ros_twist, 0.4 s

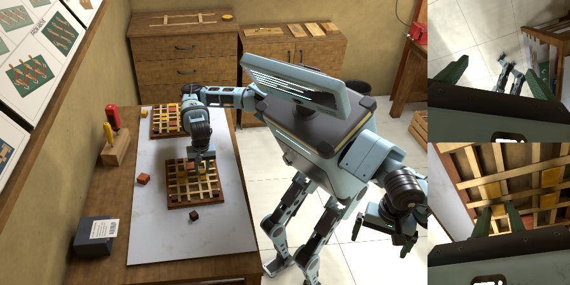R 404 -251 53, 0 -1 -100, 89 -45 0, 32. L 299 440 249, 0 -1 -100, 47 -88 1, 110. Base. Camera 956 653 1057, -44 -64 -63, -81 58 -3

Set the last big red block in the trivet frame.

right_twist: {linear: {x: 0.044, y: -0.029, z: 0.072}, angular: {x: 0.00, y: 0.00, z: -0.11}}
right_gripper: {position: 0.036}
left_twist: {linear: {x: 0.000, y: 0.000, z: 0.000}, angular: {x: 0.00, y: 0.00, z: 0.00}}
left_gripper: {position: 0.110}
cmd_vel: {linear: {x: 0.000, y: 0.000}, angular: {z: 0.000}}
